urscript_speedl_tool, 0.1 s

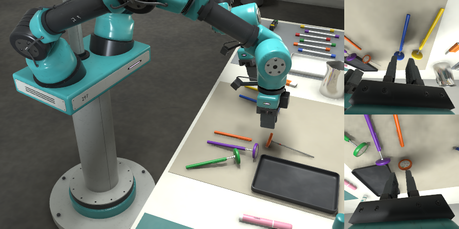R 274 652 855, 9 99 -4, 39 0 92, 22. L 282 641 1082, 26 93 -26, 70 0 72, 24. Camera 750, 0 59 80, 100 -1 0

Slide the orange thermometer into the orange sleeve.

speedl(in_tool([-0.117, 0.031, 0.060, 0.00, 0.00, 0.00]), a=5) # right
rq_move(197) # right
speedl(in_tool([-0.001, -0.001, -0.009, 0.00, 0.00, 0.00]), a=5) # left
rq_move(190) # left
